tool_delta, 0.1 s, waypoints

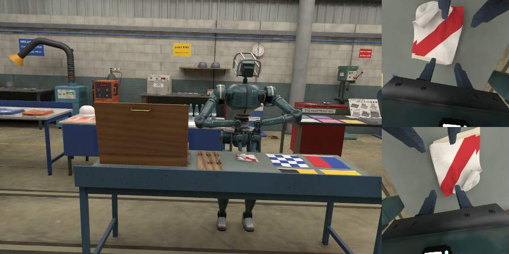R 409 616 2169, 13 98 -17, -1 -17 -99, 46. L 510 614 2162, -14 97 -18, 1 18 98, 46. Base. Camera 663, 1 20 98, 100 -3 0

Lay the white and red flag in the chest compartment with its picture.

R500502495519500503500 L502499496482500498500 B500500500
